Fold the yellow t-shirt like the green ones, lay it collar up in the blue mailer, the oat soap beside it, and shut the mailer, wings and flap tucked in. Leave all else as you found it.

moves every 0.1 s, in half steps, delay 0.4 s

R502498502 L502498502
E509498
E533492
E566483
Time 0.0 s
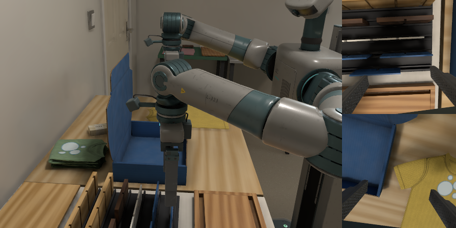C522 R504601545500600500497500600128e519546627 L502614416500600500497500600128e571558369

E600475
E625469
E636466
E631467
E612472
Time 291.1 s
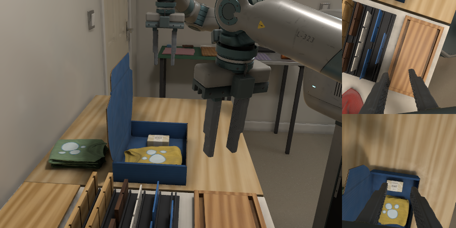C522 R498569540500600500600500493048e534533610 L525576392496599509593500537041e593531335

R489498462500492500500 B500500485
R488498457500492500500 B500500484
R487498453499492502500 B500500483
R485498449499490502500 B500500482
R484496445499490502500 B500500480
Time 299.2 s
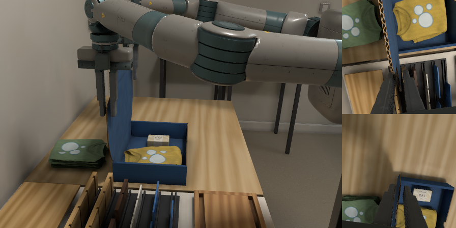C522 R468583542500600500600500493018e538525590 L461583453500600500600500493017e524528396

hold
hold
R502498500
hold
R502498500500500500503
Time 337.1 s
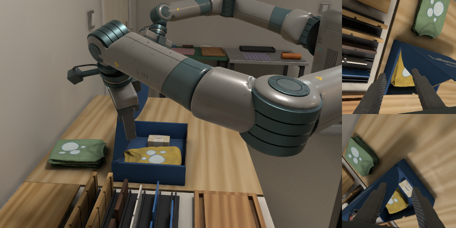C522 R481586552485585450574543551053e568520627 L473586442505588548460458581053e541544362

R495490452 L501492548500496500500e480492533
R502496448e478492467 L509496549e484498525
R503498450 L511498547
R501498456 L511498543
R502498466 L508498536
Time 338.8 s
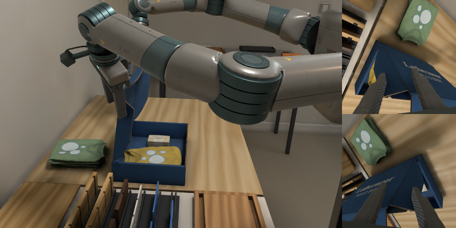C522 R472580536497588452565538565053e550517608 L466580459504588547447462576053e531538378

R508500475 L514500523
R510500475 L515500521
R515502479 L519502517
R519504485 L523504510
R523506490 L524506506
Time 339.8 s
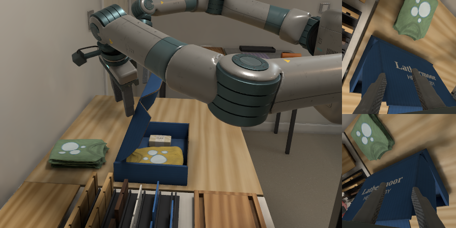C522 R476582529497588452565538566053e550516607 L471582465504588547447462576054e531539378

R526512496 L526512500
R526512496 L526514498
R524514496e504502506 L524514498
R524514496 L522514499
R520512497 L520512499
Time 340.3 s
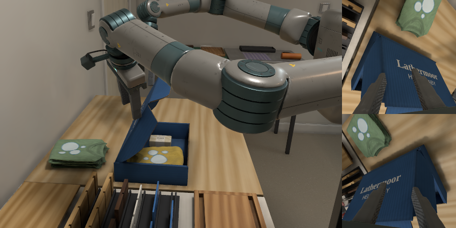C522 R481584528497588452565538566053e552517610 L476584465504588547448462576054e533541374

R516512497 L516512499e502500496
L510512501e500502500
hold
hold
hold
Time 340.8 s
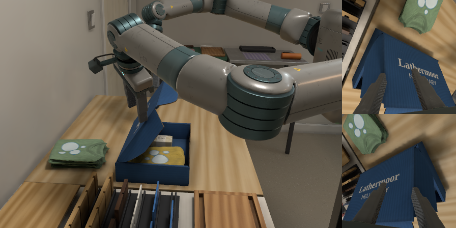C522 R485586528497588452565538566053e554516613 L480586464504588547448461576053e535542371

hold
hold
hold
L504508502
hold
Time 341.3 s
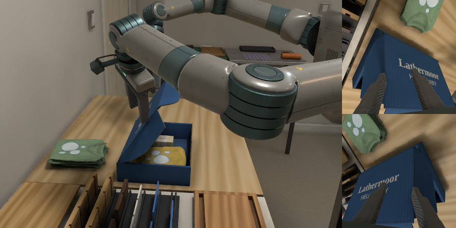C522 R486586528497588452565538566053e555516613 L481586464504588547447462576053e535542371

hold
hold
hold
hold
R500498500 L500502500
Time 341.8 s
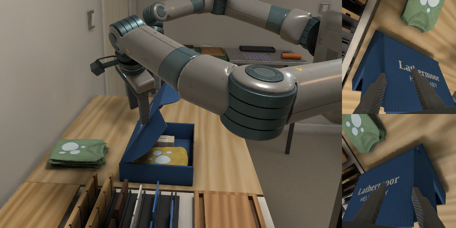C522 R487587528497588452565538566053e554517613 L481587464505588547447462576053e535542371

R498496502 L500500498
R495494508 L496498494
R495494514500500502503 L495496488500500500503
R497494520 L497498482
R503496522 L501496478
R509498519 L504498478
R513502517 L509500479
R519504513 L513504483
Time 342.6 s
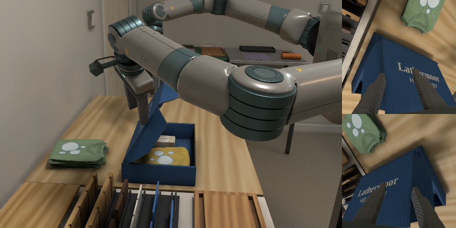C522 R486587529497588452565538566056e555517613 L480587464504588547447462576056e535542371

R523504510500500500503 L517504485500500500503
R527504508 L521504487
R526504506500500500504 L523504488500500500503
R526504506 L523506488
R524504506 L521506491
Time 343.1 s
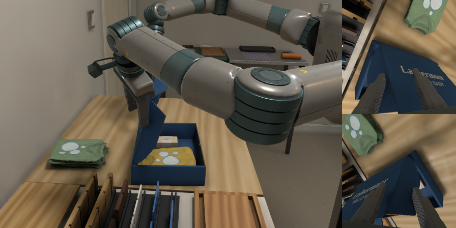C522 R487587533496588452565538566056e557517616 L481587460504588547447462576056e537542368

R520502507 L518504493
R516502505 L514502495
hold
hold
hold
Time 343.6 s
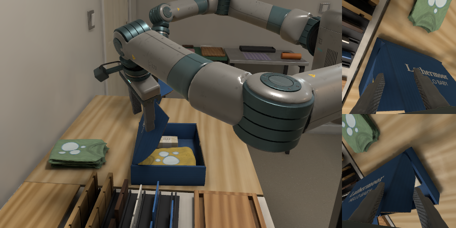C522 R492588534496588452565539566060e560518619 L484588457504588547447462576061e539543364

hold
R504498500500500500503 L504498500
L506496498500498500500
R504498500500498500504 L510496497500498500506
R504496498500496500500 L512496495500496500500
R504496498500496500505 L514496495500496500505
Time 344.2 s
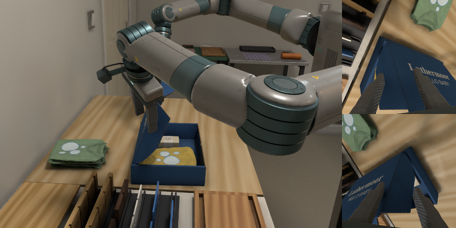C522 R493588535496588452565539566060e561518621 L486589456504588547447462576061e540544363

R504496498500496500500 L516496495
R504496498500496500500 L518496495500496500500
R506496498500496500500 L518496495
R506496498500496500504 L516496495500496500505
R504496498500494500500 L516496495
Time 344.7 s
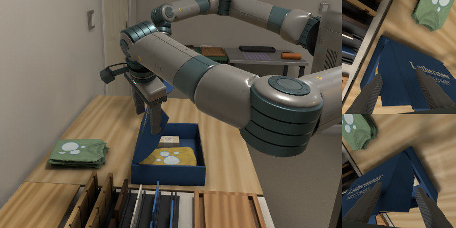C522 R494588535497588452564538567071e561518621 L487588456504588547446462575070e541544361

R504496498 L516496495500496500500
R504496496500496500500 L516496495
R505498492e493496492 L516496499500496500500
R507500489500498500500e491496491 L514498503
R507500487 L513500507
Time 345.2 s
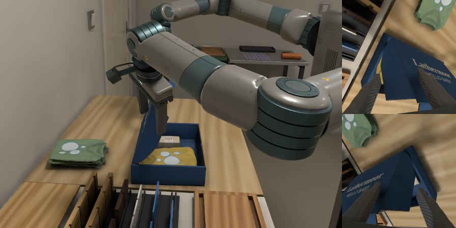C522 R494588534499588452562538569075e561518620 L490588455502588547444462574075e543544359

R507500487 L511502511
R505500488 L509502511
R505500490 L509500511
L507500510
R504500496
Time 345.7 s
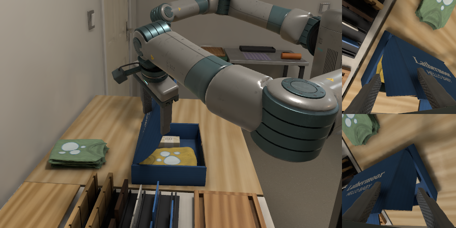C522 R495588532500588452561538570075e560517619 L493588455501588547442462572075e544543357

hold
hold
hold
hold
R504498498500500500504 L504498502500500500503
